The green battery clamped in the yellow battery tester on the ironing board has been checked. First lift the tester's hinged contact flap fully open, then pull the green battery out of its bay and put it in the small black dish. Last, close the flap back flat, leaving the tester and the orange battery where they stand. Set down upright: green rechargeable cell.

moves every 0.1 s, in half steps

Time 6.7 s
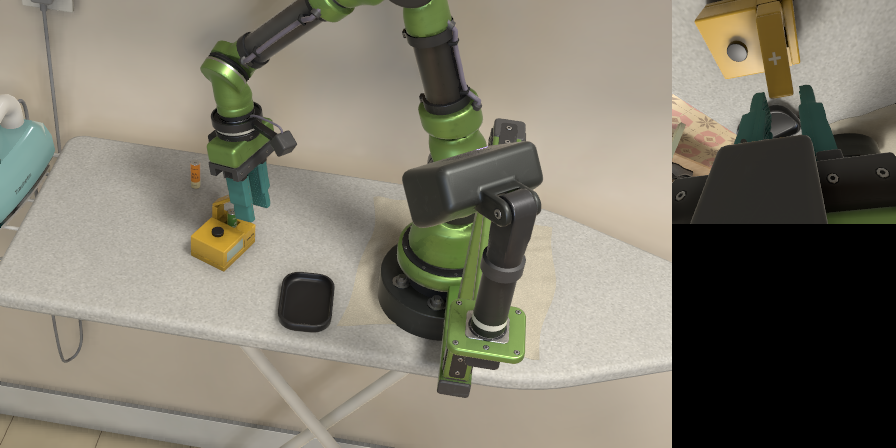C541 R492761553515598491551500586028e537651539

R488508485514500524500
R480500491510500519500
R479490499507500511500
R480480508
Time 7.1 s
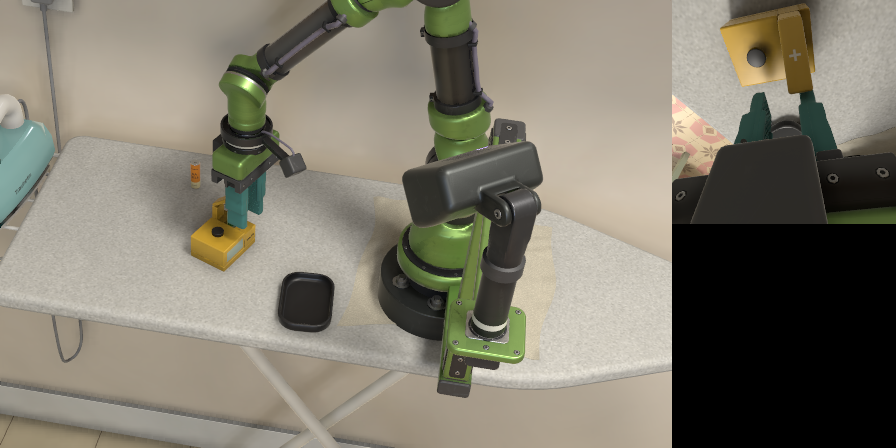C541 R489761551501600499551500586028e543650537

R479476511
R476476514
R475480516
R475484516
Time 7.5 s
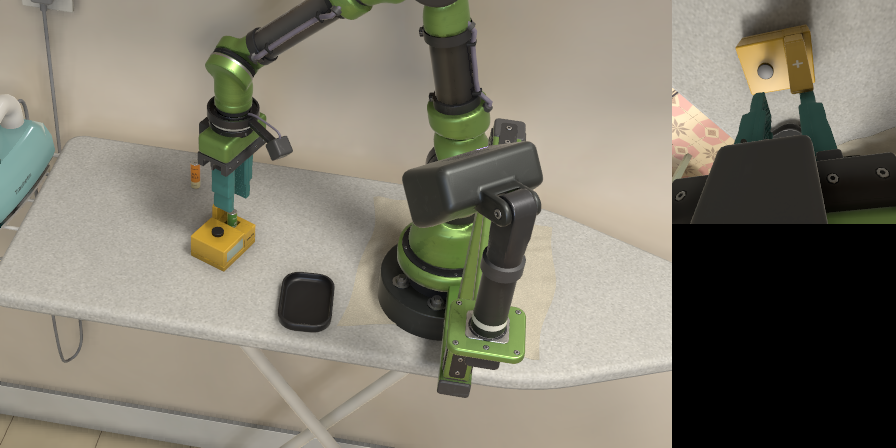C541 R484756553500600500551500586028e542650537

R474490514
R476496513
R481500512
hold
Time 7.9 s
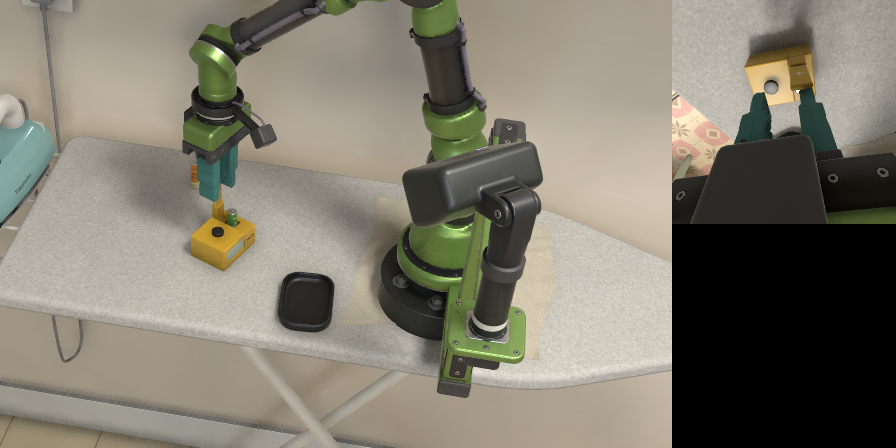C541 R478754557500600500551500586028e538651538

hold
hold
R502502501499500497500
R508506503498500495500
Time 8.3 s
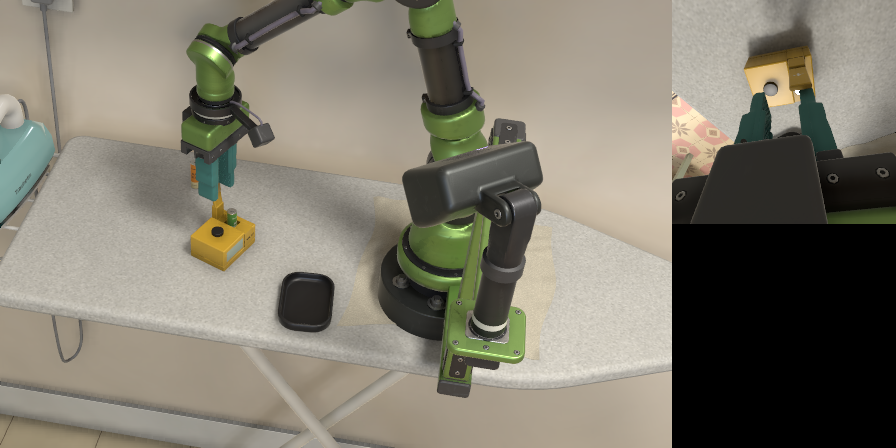C541 R478754557501600499551500586028e537651538

R514512503493498489500
R519520505491498484500
R523528506489500483500
R522534504491500484500
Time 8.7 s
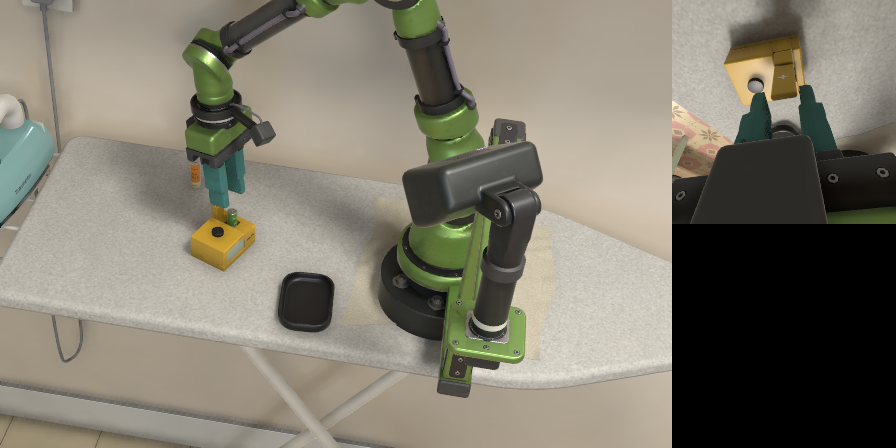C541 R482759558512599493551500586028e532653540

R515538501495498490500
R506540500
R502534501498500499500
R500524500
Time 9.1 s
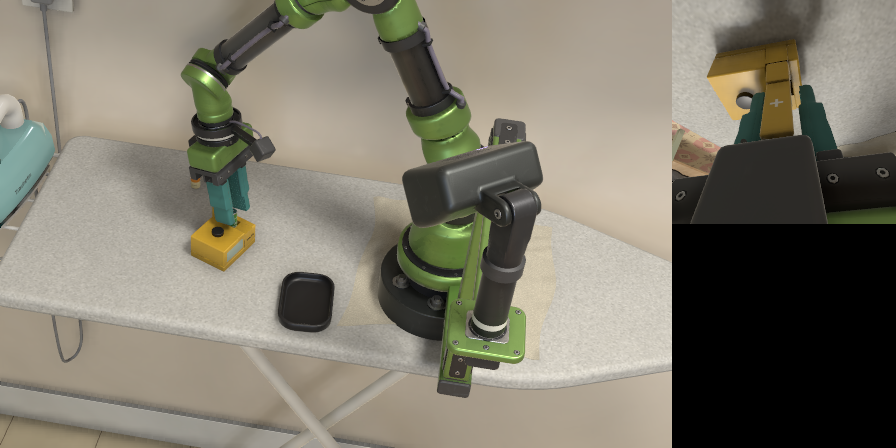C541 R484767558516598490550500586028e525656542

R500512500
hold
hold
R500500500500500500480
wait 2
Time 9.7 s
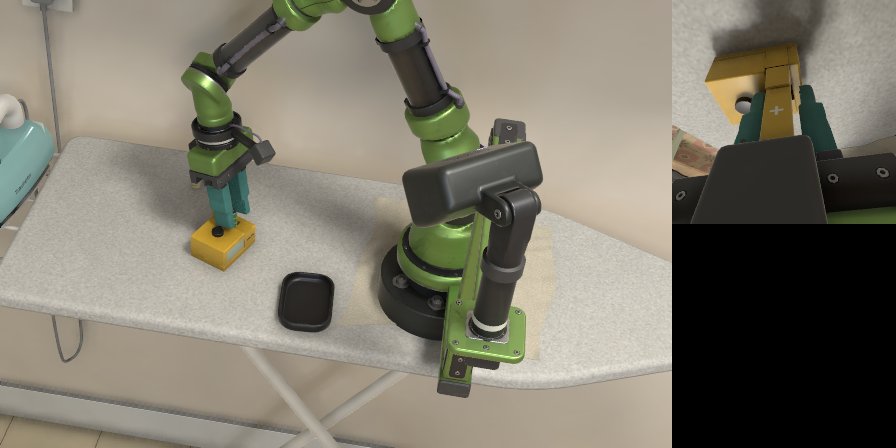C541 R484769558517598490550500586028e524656542

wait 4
R500500500500500500495
hold
hold
R500488500
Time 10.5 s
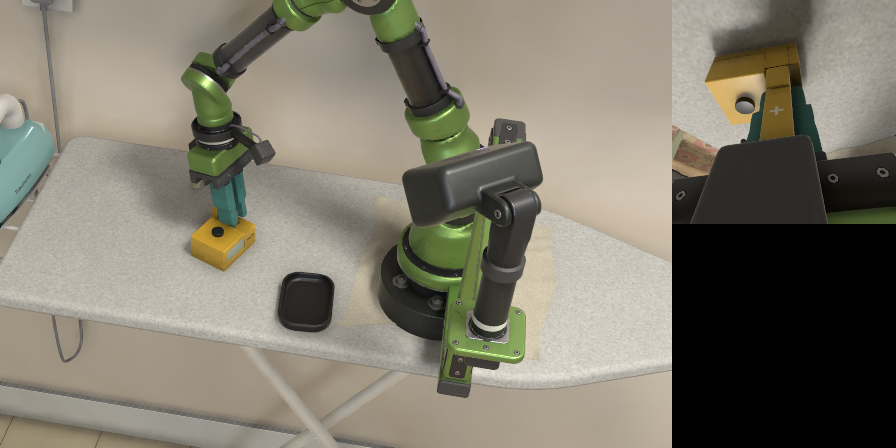C541 R484769558517598490550500586013e524656542

R500476500
R500460500
R503450497
R512446485500494500500
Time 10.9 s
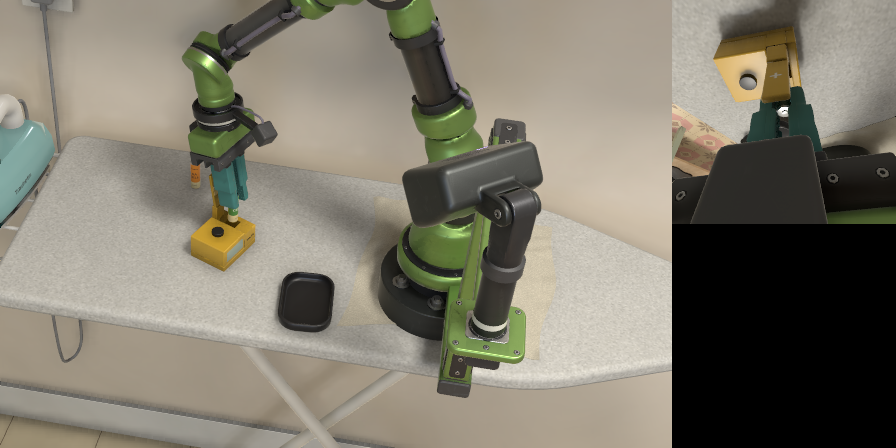C541 R484760558516598490550500586013e530654541

R526450469500488500500
R544470450501482498500
R556494433501476498500
R561506427500472500500
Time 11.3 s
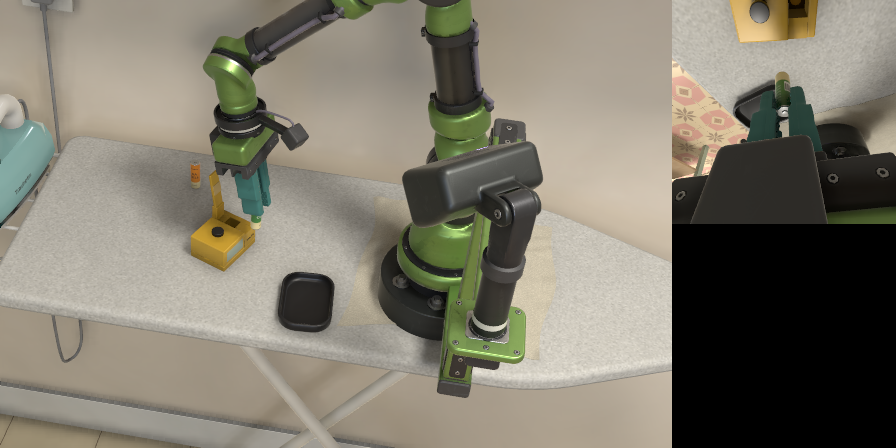C541 R495754545518598494536500593013e543650537

R561508427500472500500
R560508428498472499500
R559512432498474499500
R545530448500482500500
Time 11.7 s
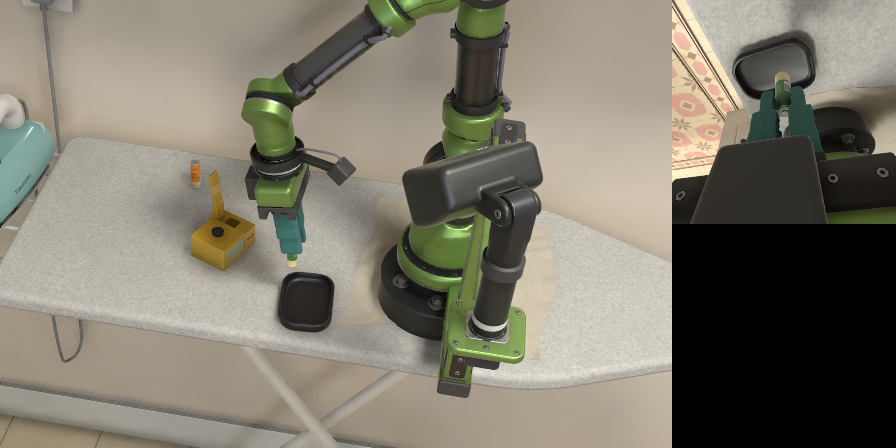C541 R508757530518598497516500599013e555648535

R528546465500488500500
R514542484
R504530495
R500514500
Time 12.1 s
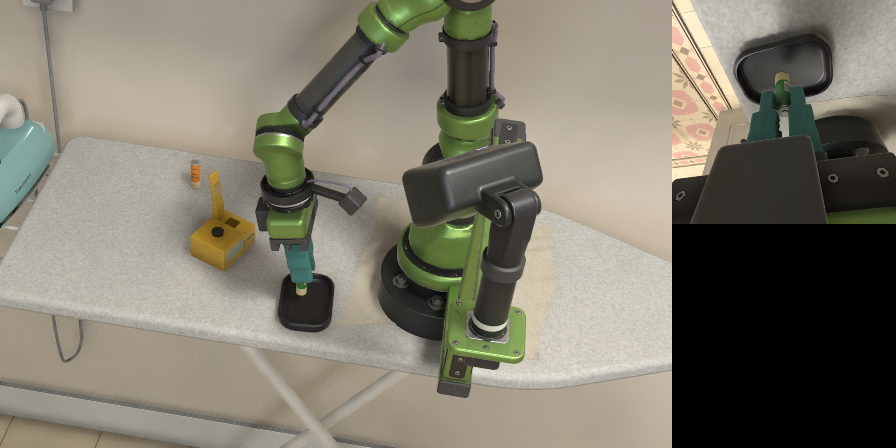C541 R511765527519598498512500599013e550649534

hold
hold
hold
R498500499
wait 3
R500512500
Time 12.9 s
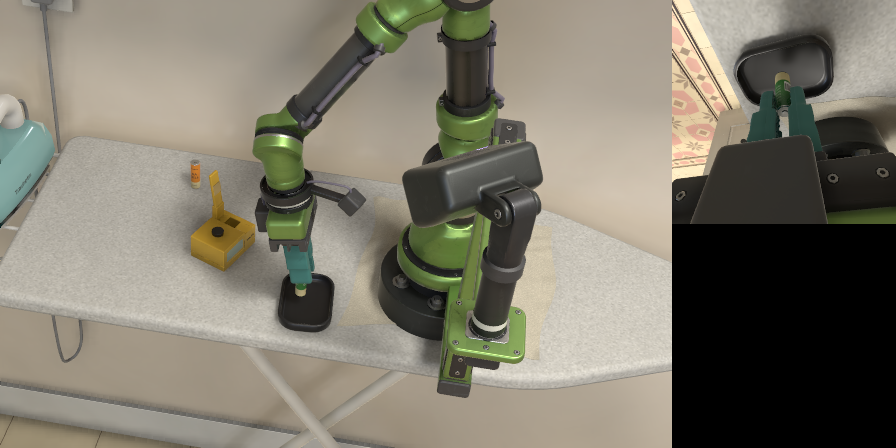C541 R510765527519598498512500599013e549649534

R500524500
R500524500
R500516500
R500508500
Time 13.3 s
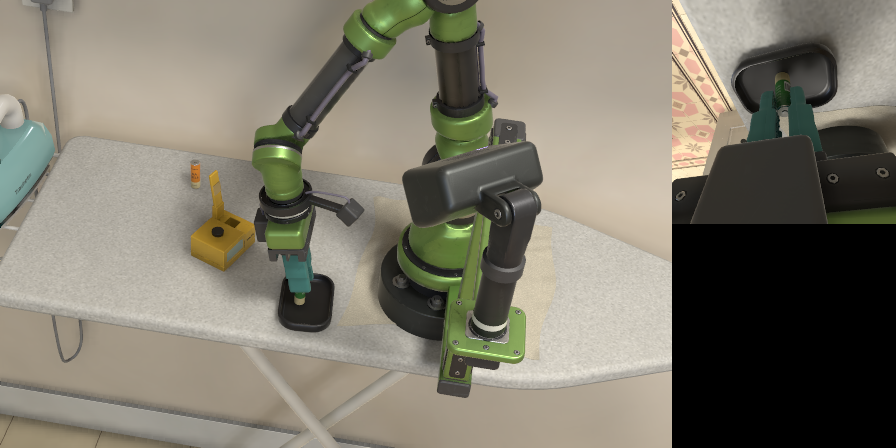C541 R510769527519598498512500599013e544650534

R500502500500500500515
hold
R500500500
hold
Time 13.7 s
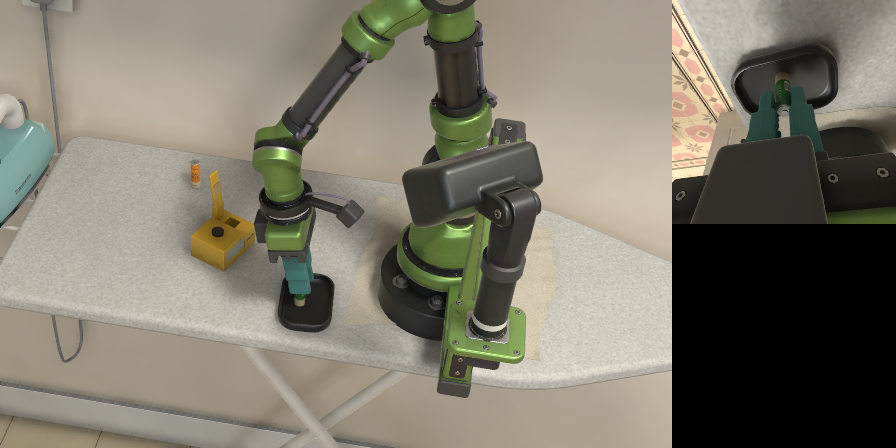C541 R510770527519598498512500599014e544650534

hold
hold
hold
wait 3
R500488500
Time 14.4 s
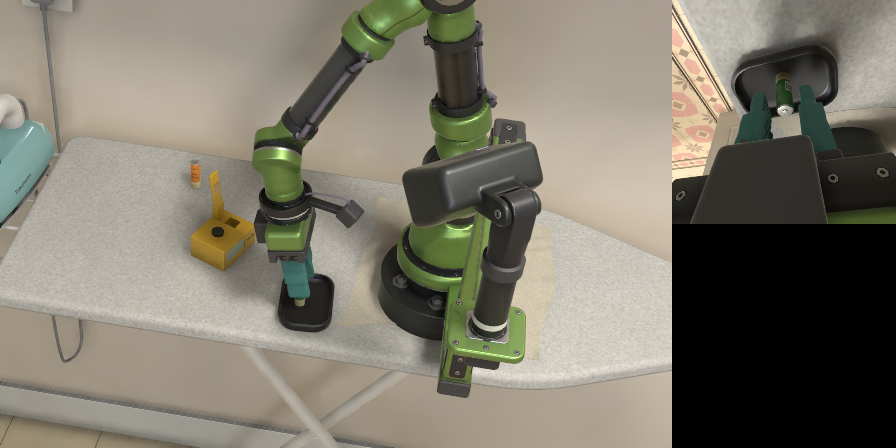C541 R510770527519598498512500599028e544650534

R499472502
R494452504
R483442511500504500500
R454456528502514505500
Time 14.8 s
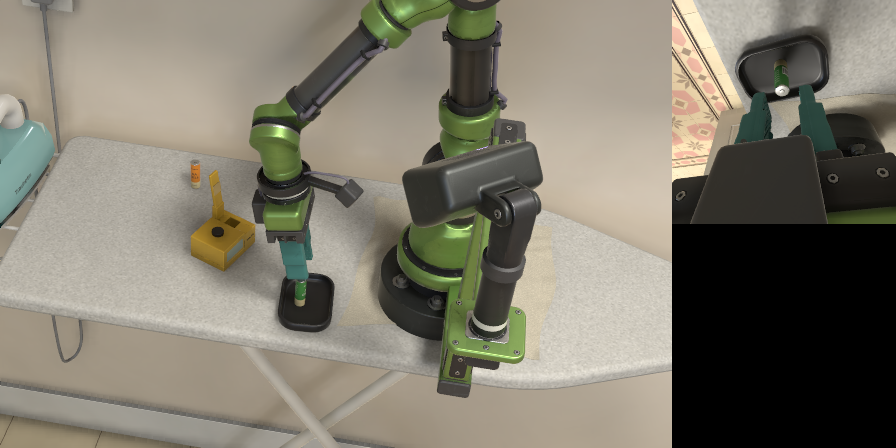C541 R509762528518598498513500599028e552648535

R426476545503522510500
R414488554503524510500
R411490557505524510500
R411490557504524512500
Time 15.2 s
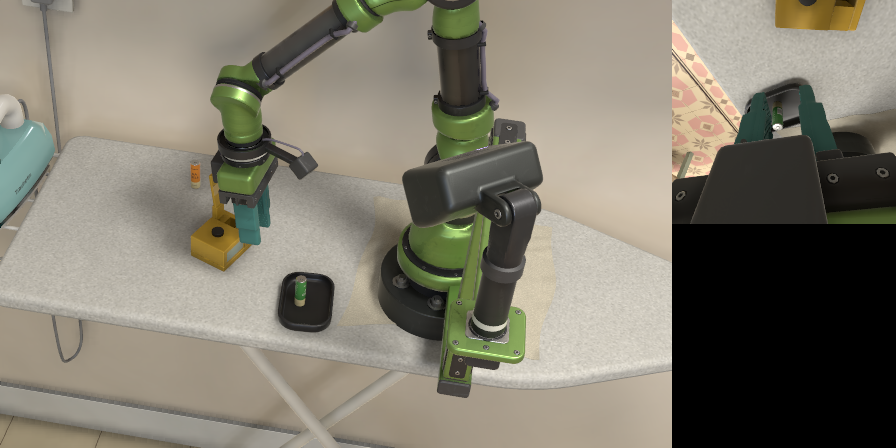C541 R491756539511599497531499595028e544649536

R409490556504526512500
R409492556504526512500
R416492554505522510500
R431494554504516508500
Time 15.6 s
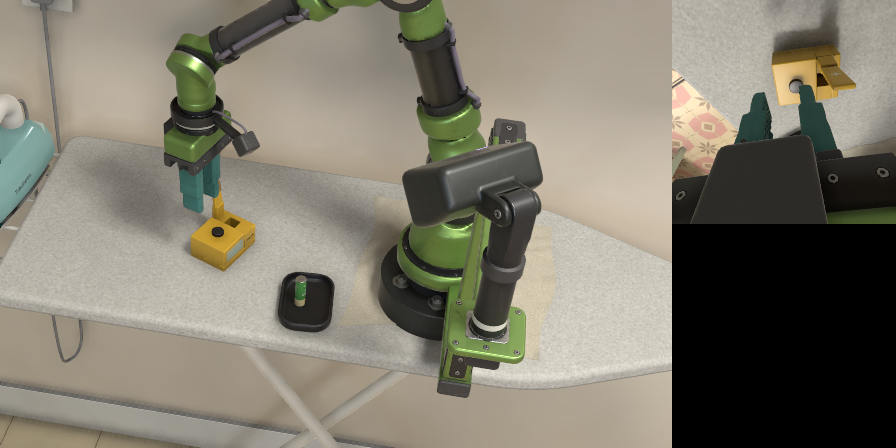C541 R471754552502600499548500588028e532653538

R453498553502508505500
R485500546501504503500
R513500535
R527498512501500503500
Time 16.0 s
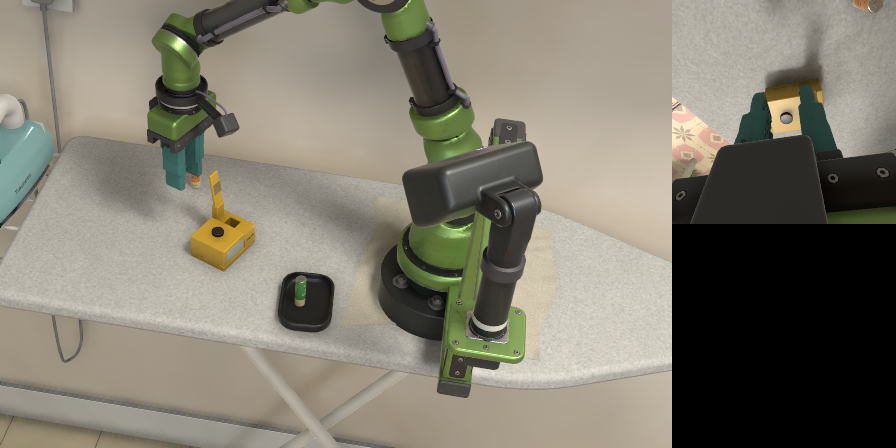C541 R467754562501600500552500586028e528654540

R535496492
R537498480503500503500
R535502479502500505500
R534508478502500505500
